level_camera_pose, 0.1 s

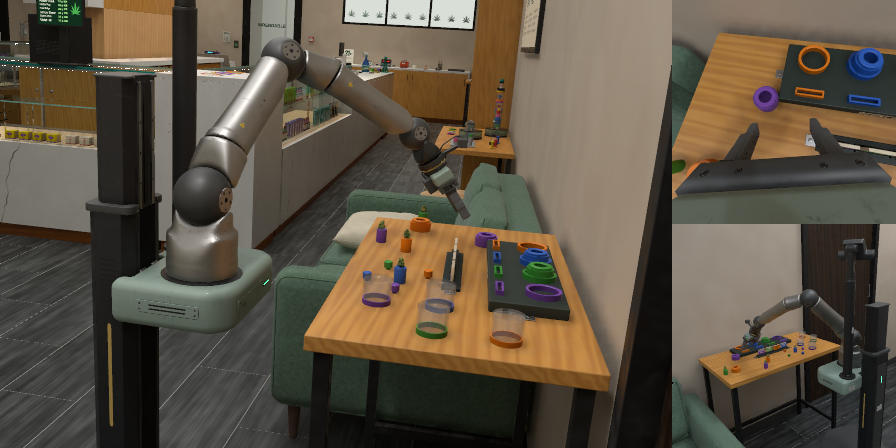R 331 388 1728, 58 81 3, 5 0 -100, 72. Base. Camera 488, 1 25 97, 100 -6 0
R583597682558581503505500400072 B500500500

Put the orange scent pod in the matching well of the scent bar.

R577596694555583508514500401072
